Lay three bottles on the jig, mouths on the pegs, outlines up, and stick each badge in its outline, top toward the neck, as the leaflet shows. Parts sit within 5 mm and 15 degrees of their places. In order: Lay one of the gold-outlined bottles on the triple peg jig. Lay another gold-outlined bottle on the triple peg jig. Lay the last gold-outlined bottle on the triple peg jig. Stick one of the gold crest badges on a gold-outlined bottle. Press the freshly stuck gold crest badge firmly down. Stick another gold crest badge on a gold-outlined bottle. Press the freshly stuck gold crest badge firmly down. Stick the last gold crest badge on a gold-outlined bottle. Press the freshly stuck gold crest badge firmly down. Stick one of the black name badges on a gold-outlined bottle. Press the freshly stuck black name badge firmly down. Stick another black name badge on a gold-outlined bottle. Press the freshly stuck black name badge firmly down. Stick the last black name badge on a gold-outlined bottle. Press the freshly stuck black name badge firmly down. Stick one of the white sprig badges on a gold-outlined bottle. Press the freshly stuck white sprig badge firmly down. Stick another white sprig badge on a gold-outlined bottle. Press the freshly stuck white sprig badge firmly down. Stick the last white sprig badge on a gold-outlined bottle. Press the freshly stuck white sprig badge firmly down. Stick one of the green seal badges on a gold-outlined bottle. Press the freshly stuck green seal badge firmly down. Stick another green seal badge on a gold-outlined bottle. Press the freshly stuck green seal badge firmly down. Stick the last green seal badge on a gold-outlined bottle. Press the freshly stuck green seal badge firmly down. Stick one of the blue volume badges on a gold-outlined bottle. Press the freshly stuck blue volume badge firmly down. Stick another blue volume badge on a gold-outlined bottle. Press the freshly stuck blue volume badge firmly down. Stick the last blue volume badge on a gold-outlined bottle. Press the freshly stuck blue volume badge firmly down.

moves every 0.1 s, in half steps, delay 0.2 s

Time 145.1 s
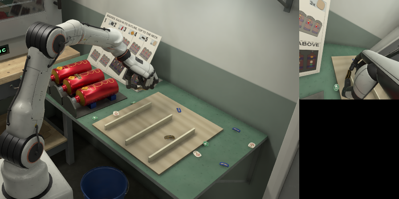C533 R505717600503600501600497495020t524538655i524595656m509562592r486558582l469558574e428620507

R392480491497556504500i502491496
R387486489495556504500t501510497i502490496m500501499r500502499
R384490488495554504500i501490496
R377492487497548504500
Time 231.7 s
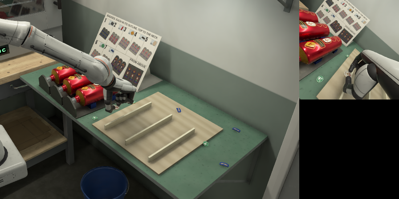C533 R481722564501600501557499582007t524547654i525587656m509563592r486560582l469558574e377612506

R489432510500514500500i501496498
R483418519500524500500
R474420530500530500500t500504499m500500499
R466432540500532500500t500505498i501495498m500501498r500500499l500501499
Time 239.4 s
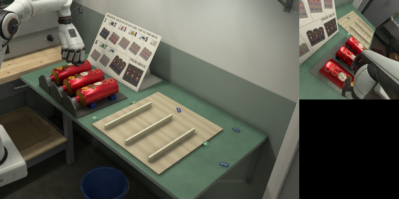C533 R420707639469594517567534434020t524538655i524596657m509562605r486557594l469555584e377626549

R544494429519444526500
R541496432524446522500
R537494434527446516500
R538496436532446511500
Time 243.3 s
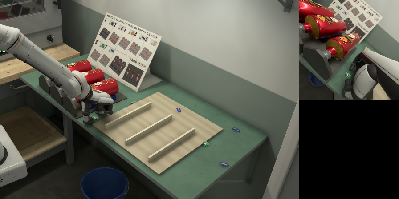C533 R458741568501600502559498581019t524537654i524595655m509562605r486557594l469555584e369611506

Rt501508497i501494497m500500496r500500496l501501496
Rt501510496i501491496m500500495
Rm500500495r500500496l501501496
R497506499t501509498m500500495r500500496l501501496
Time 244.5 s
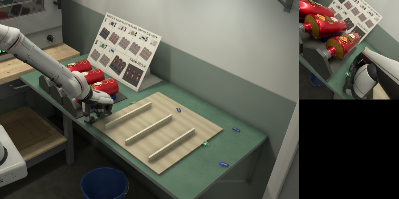C533 R459741567501600501559498580006t525547653i526587655m509562592r486558582l469558574e369611506

Rt501510497m500502499r499502499
R497508499i501490497
R497504499i501491497r500502499
R497500499
R497494499t501509497
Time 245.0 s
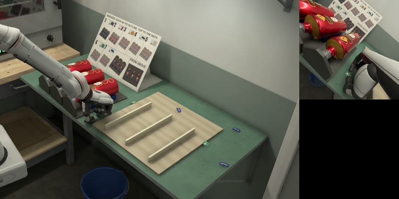C533 R458741567501600501559498581007t524547653i525586655m509564589r485560580l469559572e369611505

R497488499t501508497i501492497
R498482501t500505498i501494497m500500499
R498462505502494499500t500502499i500497499
R495428513500482500500t500501499i500498499m500500501
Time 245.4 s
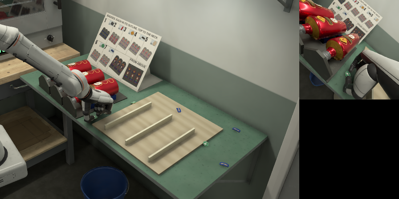C533 R458739567501600501559498581007t525547654i525587656m509564589r486561579l469559572e368611505

R490404527500472500500r500500501l501500501
R483402543498468501500m500500502
R476412562499462503500t500502499i500497498
R471424580499456503500t500503499m500500499r500500499
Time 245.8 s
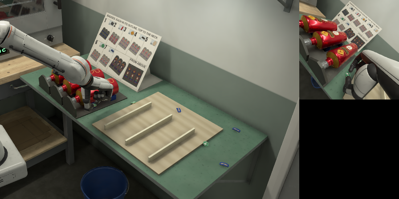C533 R457723572502600502547497588007t524547654i525586656m509564590r486561580l469559573e362610502

R467446590499452503500t500504499i501496498l500500499
R466462596499448503500t501505498i501495498
R464476601501444502500t501506498r499501499
R463488604502442504500t500507498i501493498
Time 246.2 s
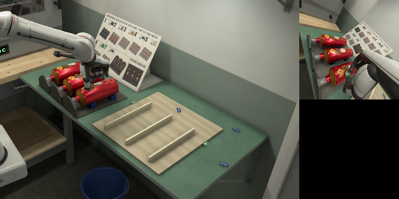C533 R450709590502600500514500599007t524546654i525586655m509564589r486560580l469559573e365610504

R462496606502442504500
R460502607501444502500
R460506607501448502500i501494497
R457506611502450504500t501505498
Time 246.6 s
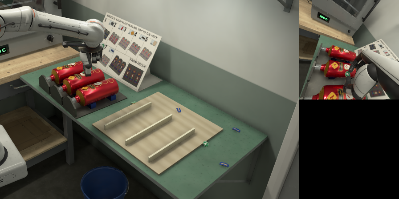C533 R442706613501600499471501596007t524547654i525586656m509564589r485561579l469559572e378613517

R458508613502456504500i501495498
R456512613503460501500t501504498i501496498
R463518599503470501500t500504498
R467520580503478501500i501497498m500500501r500500501l501500501
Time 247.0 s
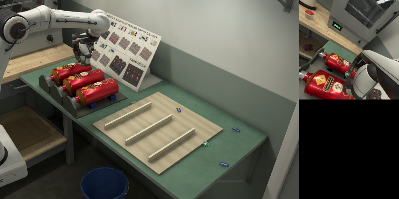C533 R433708638501600498439502579007t525547654i525586656m509564589r485561579l469559572e390623536

R481518549503488501500t500503499m500500502
R491512522r500499502l501499502
R498506505t500504498i500496498
Ri500496499r500500499l501500500
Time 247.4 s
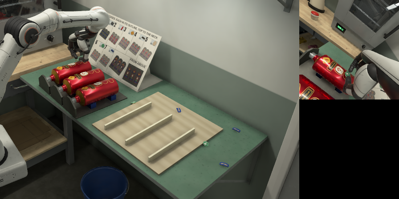C533 R427713653501600498428502569007t524547654i526586656m509564591r485561580l469559573e395634551

Rt500502499i500498499m500499501r500501500l501500500
Rm500499503r500499502l501499502
Rm500499504r500499503l501499503
Rr500499503
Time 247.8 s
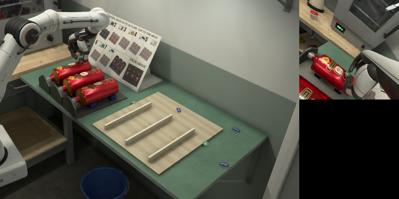C533 R427713654500600499428501569007t524547654i525586656m509563592r486561581l469559574e395635551

Rm500500502l501500502
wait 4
R500496496
hold
hold
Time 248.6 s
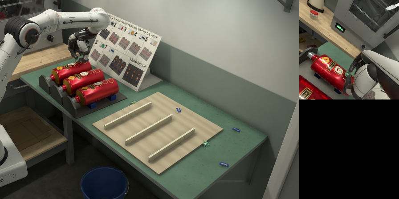C533 R427713654500600499428501569007t524547654i525586656m509563596r486559585l470557577e395635551

hold
R500504496
R502508495499498498500t500501500
R502510495496498497500i500499500
R500508496t500499500i500501500
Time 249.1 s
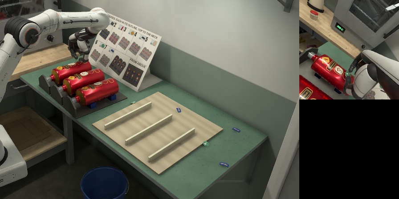C533 R427714653500600499428501569007t524547654i525586656m509563596r486559585l470557577e395634551

R500504496i500502500
Rt500497500i500503500
Rt500494500i499506500m500499504r500500503l500499502
R501494497499500498500m500499507r500497505
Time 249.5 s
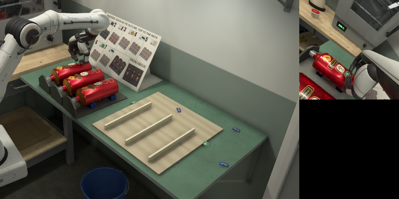C533 R427716653502600497427503569008t524546654i525587656m509563596r486559585l470557577e395635552

R505480491495500494500t500496500m500499507r500498506l500500504
R512468483490500487500m500500505r500498504l500500502
R522476472485500483500r500500503l500500502
R530494466483500482500m500500502r500500502l500500502
